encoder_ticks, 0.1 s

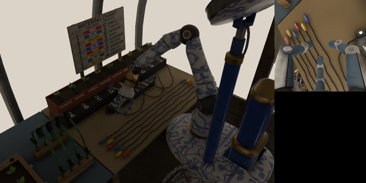R joints 28 34 51 115 9 35 72, 455 217 105, -2 52 -85, 44 -76 -48, 44, tips 0 -30 147, 26 15 147, -26 15 147. Torso joints 489. Base. Camera -322 887 1037, 55 -57 -62, -73 -68 -1
2371,2435,2623,3357,2151,2442,2863,44,0,-30,147,26,15,147,-26,15,147,489,0,0,2048

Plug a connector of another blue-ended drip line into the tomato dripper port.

2293,2496,2606,3328,2207,2419,2994,44,0,-30,147,26,15,147,-27,16,147,489,0,0,2048
